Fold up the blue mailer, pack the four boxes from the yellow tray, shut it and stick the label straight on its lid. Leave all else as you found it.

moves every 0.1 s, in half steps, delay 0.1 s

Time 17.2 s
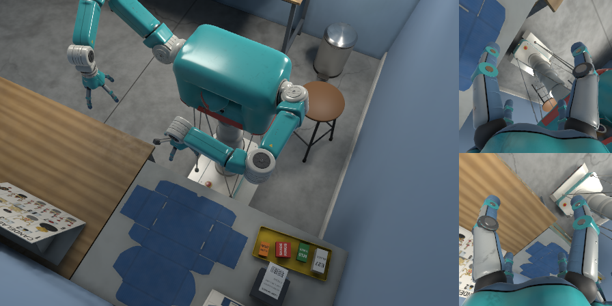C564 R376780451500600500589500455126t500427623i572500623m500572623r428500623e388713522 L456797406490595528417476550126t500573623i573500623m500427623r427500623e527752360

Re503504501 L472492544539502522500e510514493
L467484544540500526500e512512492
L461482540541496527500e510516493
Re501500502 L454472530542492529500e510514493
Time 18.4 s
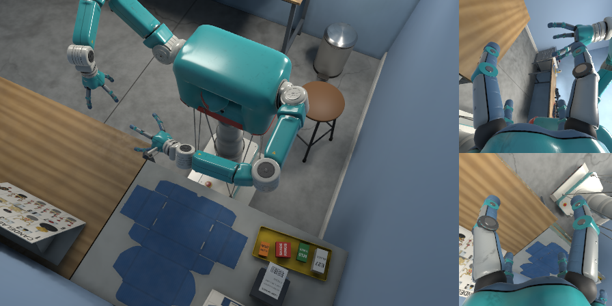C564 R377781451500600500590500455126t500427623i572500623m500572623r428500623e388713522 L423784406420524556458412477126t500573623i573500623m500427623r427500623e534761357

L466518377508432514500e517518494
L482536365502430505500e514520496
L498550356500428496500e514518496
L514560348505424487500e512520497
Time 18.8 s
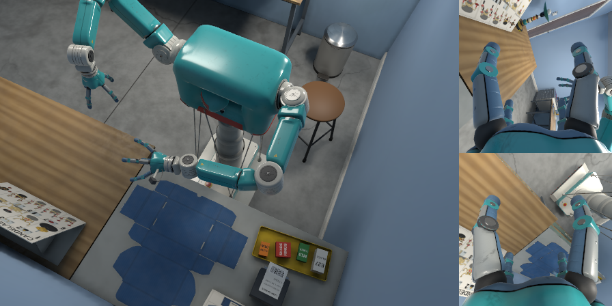C564 R377780451500600500589500455126t500427623i572500623m500572623r428500623e388713522 L416789377402516511481411458126t500573623i573500623m500427623r427500623e537765356

L521550354517422484500e504518500
L527540371531428481500e499516503
L532540393539434480500e491512504
L540546409543438478500e491510504
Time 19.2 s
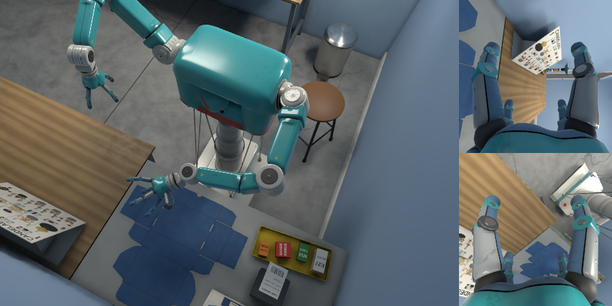C564 R376780451500600500589500455126t500427623i572500623m500572623r428500623e388713522 L422801346412531463498422438126t500573623i573500623m500427623r427500623e539769355

L544544427544442476500e487510506
L543532441545448477500e485510507
L538520458548454480500e484512507
L534516473551460481500e480514509
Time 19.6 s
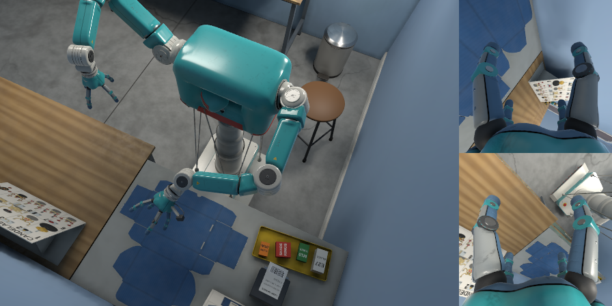C564 R376781451500600500590500455126t500427623i572500623m500572623r428500623e388713522 L432810331438558447517445419126t500573623i573500623m500427623r427500623e537771356

L534518489553468480500e483516510
L547522496551472477500e488512508
L567530498546478470500e499512503
L583530493538484467500e512512497
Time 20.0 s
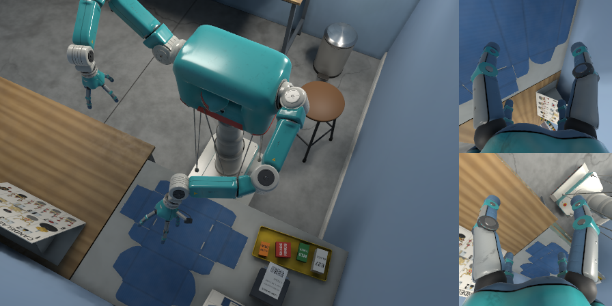C564 R376781451500600500589500455126t500427623i572500623m500572623r428500623e388713522 L441816328461584463531474409126t500573623i573500623m500427623r427500623e534774358

L588528491531488466500e515510495
L581522494526492471500e515510495
L572514500525496473500e514506496
L563510504522498477500e512506497
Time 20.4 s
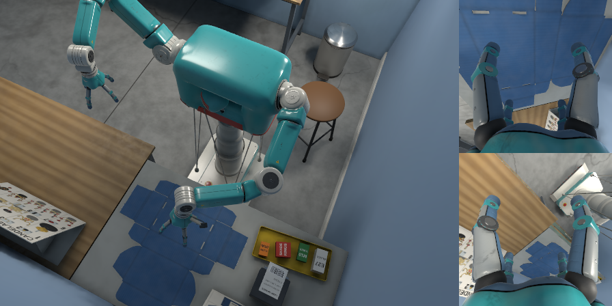C564 R376781451500600500590500455126t500427623i572500623m500572623r428500623e388713522 L459822328484597482534488407126t500573623i573500623m500427623r427500623e537777357

L554506504520498480500e513506499
L544504504518498485500
L534502507513500490500
L525500506509500491500
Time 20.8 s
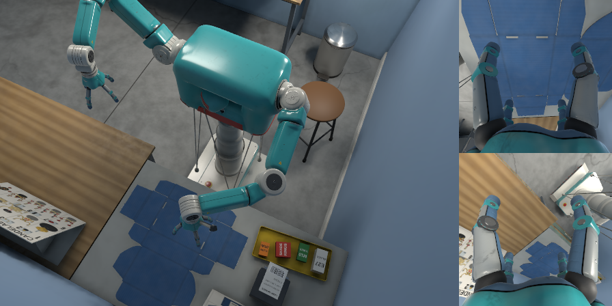C564 R376781451500600500589500455126t500427623i572500623m500572623r428500623e388713522 L471824329497600496534498406126t500573623i573500623m500427623r427500623e539778357

L515498504506500495500
hold
hold
hold
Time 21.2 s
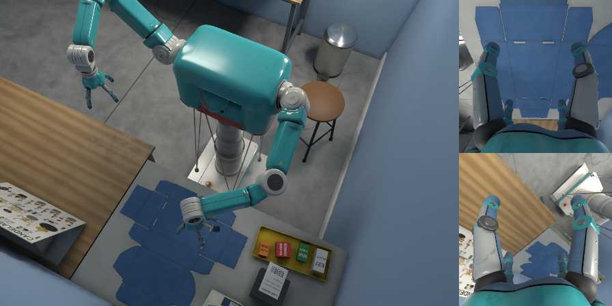C564 R376781451500600500589500455126t500427623i572500623m500572623r428500623e388713522 L473824329500600500534500406126t500573623i573500623m500427623r427500623e540778356

hold
L501496502
L501494502
hold
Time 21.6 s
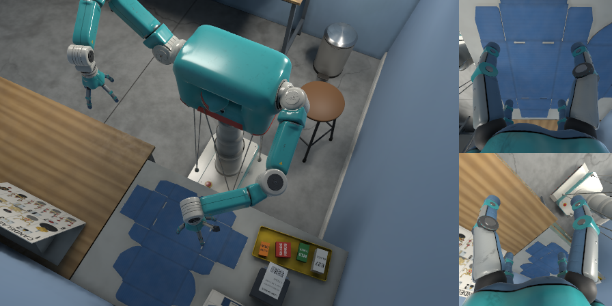C564 R376781451500600500589500455126t500427623i572500623m500572623r428500623e388713522 L473824330500600500534500406126t500573623i573500623m500427623r427500623e540778356

hold
hold
hold
R503498501499500498500
